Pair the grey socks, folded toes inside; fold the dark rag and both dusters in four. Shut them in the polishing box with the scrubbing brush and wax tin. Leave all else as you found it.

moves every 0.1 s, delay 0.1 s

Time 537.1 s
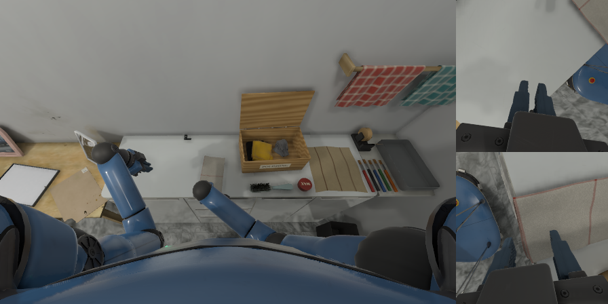C558 R479712319501597524506476597052e541649255 L414674337518595526555512418013e440649259 E500558

R500500500500500500496
hold
R500500500500500500496
hold
R500500500500500500496
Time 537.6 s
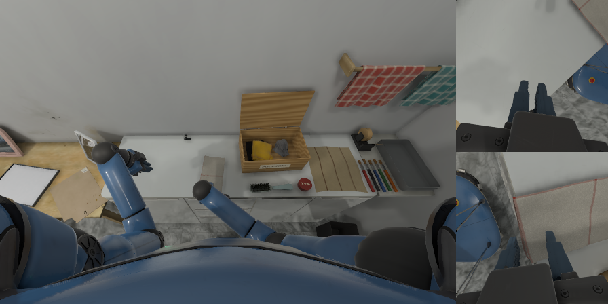C558 R479712318501597524506476597040e541649255 L414674337518595526555512418013e440649259 E500558

hold
R500499500500500500496
R500501500
R500503499
R500506499
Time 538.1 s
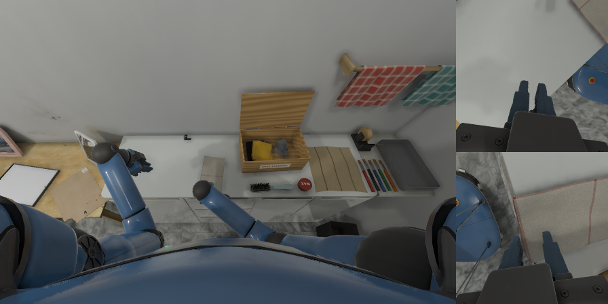C558 R479712319501597524506476597032e541649255 L414674337518595526555512418013e440649259 E500558

R500508499
R500507500
R500506500
R500504500
hold
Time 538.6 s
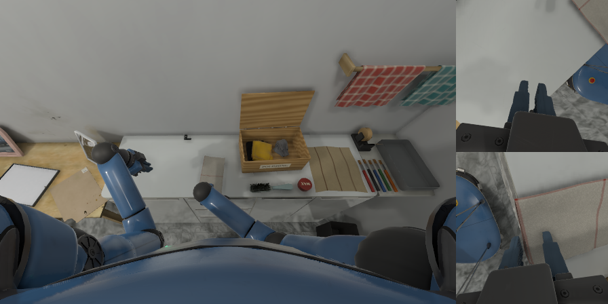C558 R479716318501597524506476597032e541649255 L414674337518595526555512418013e440649259 E500558

R500500500
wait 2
R500501500
R500502500
R500503500
R500503499
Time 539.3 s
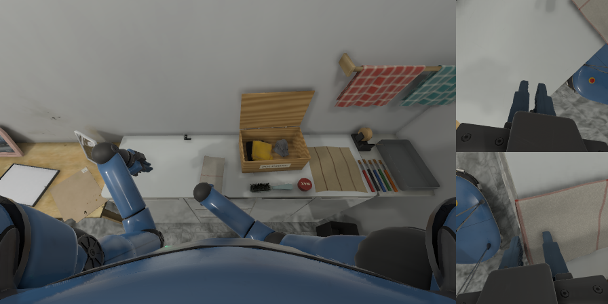C558 R479717318501597524506476597032e541649256 L414674337518595526555512418013e440649259 E500558

R500503499
R501503500
R501503500
R500503500
R500504500
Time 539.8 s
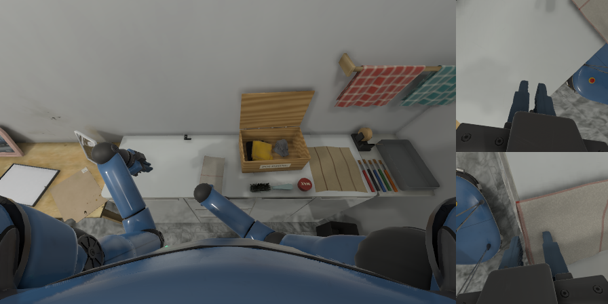C558 R479719318501597524506476597032e541649256 L414674337518595526555512418013e440649259 E500558

R500500500
hold
hold
hold
hold
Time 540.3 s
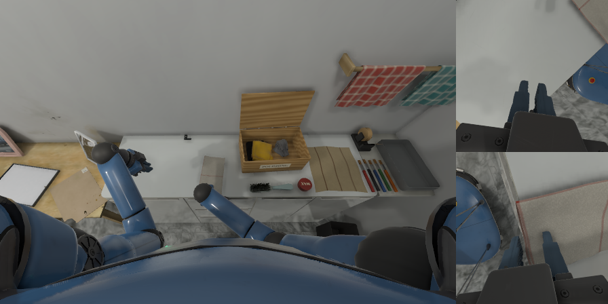C558 R479718318501597524506476597032e541649256 L414674337518595526555512418013e440649258 E500558

hold
hold
R500500500500500500491
hold
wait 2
R501501499500501500491
